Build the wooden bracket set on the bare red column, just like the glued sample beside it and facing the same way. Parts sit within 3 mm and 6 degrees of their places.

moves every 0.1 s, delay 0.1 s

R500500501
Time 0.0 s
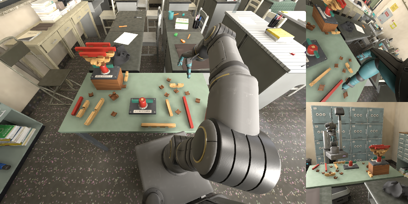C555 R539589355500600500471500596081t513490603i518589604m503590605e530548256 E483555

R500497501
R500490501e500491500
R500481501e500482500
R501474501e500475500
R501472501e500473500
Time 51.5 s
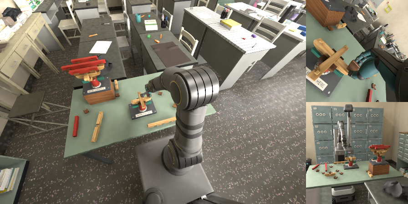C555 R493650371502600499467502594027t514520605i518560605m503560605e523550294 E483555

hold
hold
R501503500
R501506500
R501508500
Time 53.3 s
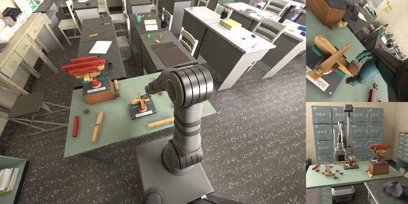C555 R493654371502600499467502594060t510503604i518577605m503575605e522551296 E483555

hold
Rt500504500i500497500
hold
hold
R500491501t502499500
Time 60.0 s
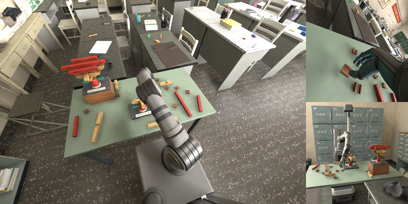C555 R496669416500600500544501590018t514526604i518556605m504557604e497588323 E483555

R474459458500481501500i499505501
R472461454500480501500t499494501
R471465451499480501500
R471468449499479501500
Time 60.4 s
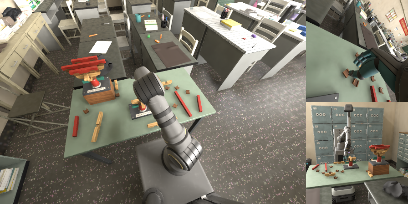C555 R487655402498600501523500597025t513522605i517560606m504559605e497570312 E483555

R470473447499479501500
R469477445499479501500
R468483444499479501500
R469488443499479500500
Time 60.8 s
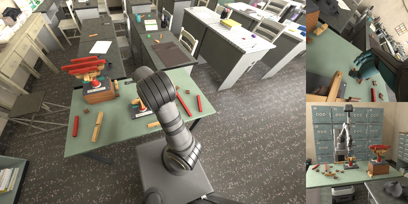C555 R476646385497600500498500600026t513521604i517560606m504560605e503557298 E483555

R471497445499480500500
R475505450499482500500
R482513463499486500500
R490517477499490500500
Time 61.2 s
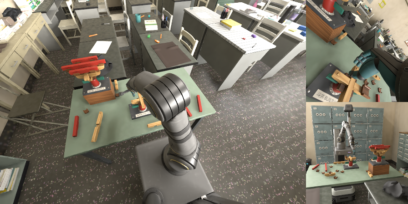C555 R467645367497600499476500597026t513521604i517560606m504560605e508552289 E483555

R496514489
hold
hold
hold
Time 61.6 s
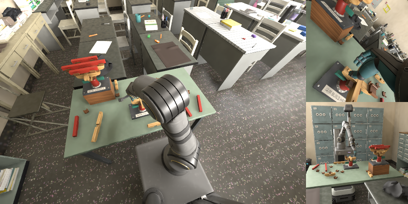C555 R465650362498600498470501595026t513521604i517560606m504560605e507552287 E483555

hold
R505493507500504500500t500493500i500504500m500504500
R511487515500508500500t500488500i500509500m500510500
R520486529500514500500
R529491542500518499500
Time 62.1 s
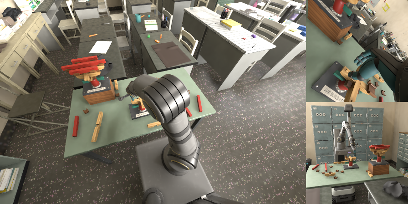C555 R466648364497600499473501596035t513516604i517564606m504564606e508551288 E483555

R534500552500522499500
R536508557501523499500
R536516559501524499500
R536521559501525499500
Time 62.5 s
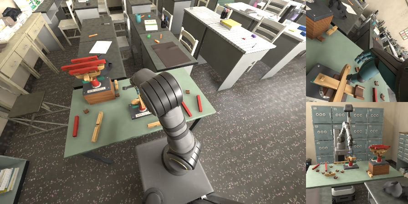C555 R476647379498600499496501600047t513509604i517569606m504570605e504555294 E483555

R534526558501525499500
R533529557501525499500
R532533556501525499500
R531535555501524500500
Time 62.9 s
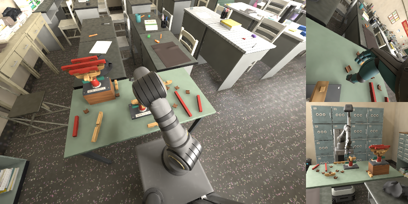C555 R488655399499600499525501597047t513509604i517569606m504570605e497566308 E483555

R528538551501523500500
R525538546501522500500
R518534535501518499500
R512528524501514499500
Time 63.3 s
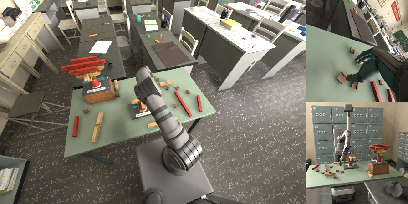C555 R497667416499600499550501586047t513509604i517569606m504570605e496586322 E483555

R506517513
hold
hold
hold
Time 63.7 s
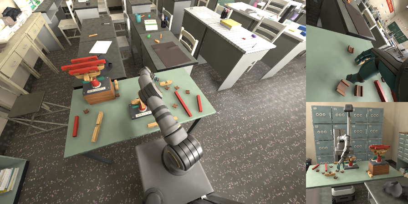C555 R500674422500600500561500580047t513509604i517569606m504570605e498598328 E483555

hold
R500496493
R500495485
R498500475500499501500
R498510469
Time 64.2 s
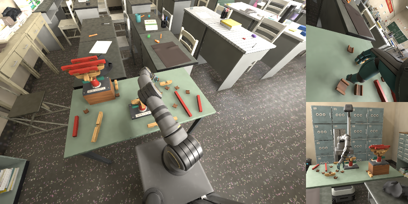C555 R500673421500600500561500580047t513509604i517569606m504570605e497596327 E483555

R498517473499498500500
R499518481
R500513491
R501507496500500500500
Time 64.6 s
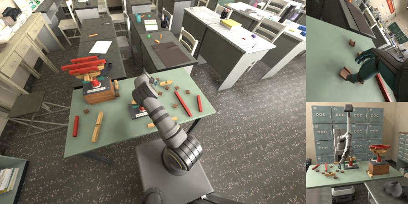C555 R499678412500600500559500581047t513509604i517569606m504570605e492591322 E483555

R501502499
hold
hold
R500505500
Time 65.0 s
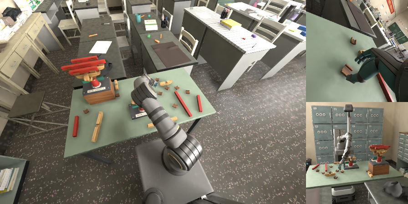C555 R500679411500600500559500581047t513509604i517569606m504570605e491591322 E483555

R500512500
R500517500
R500519500
R501518500
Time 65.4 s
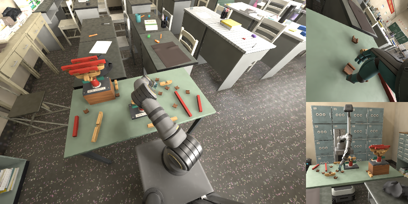C555 R499682411500600500559500581047t513509604i517569606m504570605e491593322 E483555

R501515500
R501510500
hold
hold
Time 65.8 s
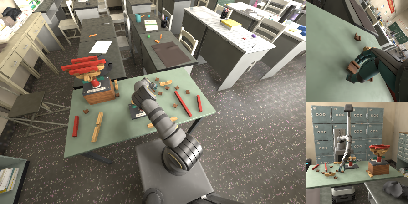C555 R499688411500600500559500581047t513509604i517569606m504570605e491597323 E483555

hold
Rt501508500i500494500m500494500
Rt501511500i500491500m500490500
Rt501510500
hold
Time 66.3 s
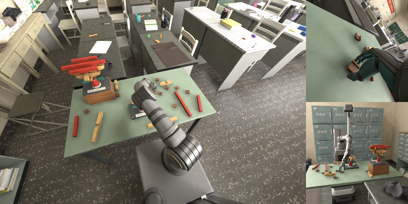C555 R499688411500600500559500581037t514515605i517564606m504565606e491598323 E483555

Rt500503500
Rt500505500i501498499m500498499
Rt500507500i501497499
Rt500508499i501496499m499497499
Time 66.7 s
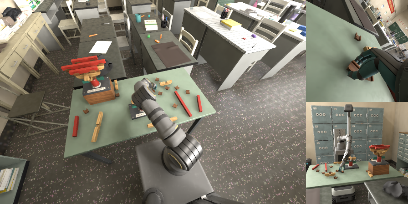C555 R499688411500600500559500581029t514519605i518561605m504561605e491598323 E483555

Rt500509498i500495499
Rt500510497m499496499
Rt500510497i499494500m500495499
hold
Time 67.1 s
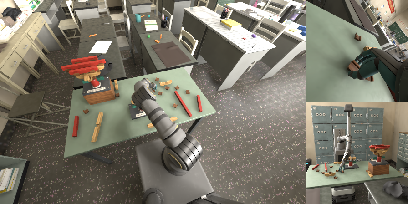C555 R499688411500600500559500581028t514520605i518561605m502561605e491598323 E483555

hold
R501492500
R500485500
R500475499500496500500
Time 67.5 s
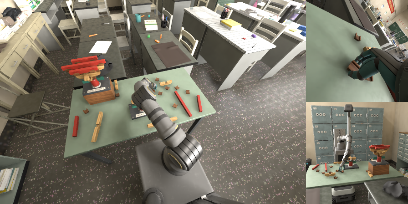C555 R499687411500600500559500581028t514520604i518560606m503560605e491597323 E483555

R499469497500492500500
R498464495500489500500
R497465493500489500500
R497475495499492500500
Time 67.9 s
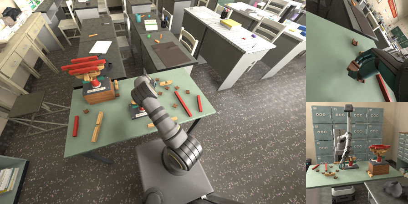C555 R499677410500600500552500586028t514520604i518560606m503560605e492589321 E483555

hold
hold
hold
hold
R496485493500494500500
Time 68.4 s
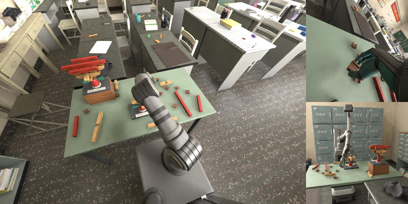C555 R498672409500600499547500588028t514520604i518560606m503560605e493583319 E483555

R491471485501488501500
R483458474501482501500
R478454465501479501500
R472456458500476501500
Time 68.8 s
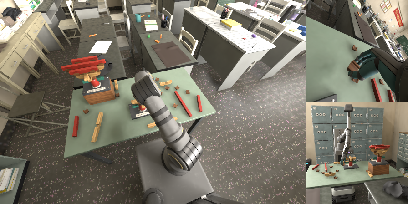C555 R496665405499600500537500593028t514520604i518560606m503560605e495575314 E483555

R469460454500475501500
R466466451500475501500
R464471448500476501500
R462477446499476501500
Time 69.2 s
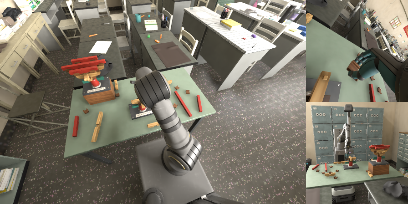C555 R485651391498600501510499599028t514520604i518560606m503560605e501560301 E483555

R461484445499476501500
R461493446499476501500
R464502450499478500500
R473512463499483500500
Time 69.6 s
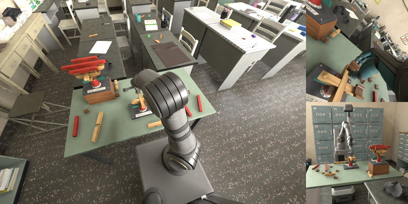C555 R472645372497600501482499598028t514520604i518560606m503560605e508552290 E483555

R484517477499489500500
R493514489
hold
hold
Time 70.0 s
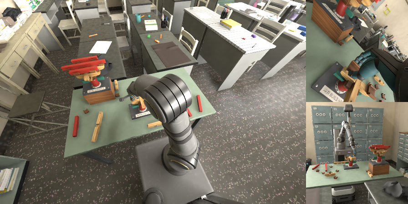C555 R465648363497600500467499594028t514520604i518560606m503560605e508551288 E483555

R500501500
hold
hold
R501503501500500501500
R501506501
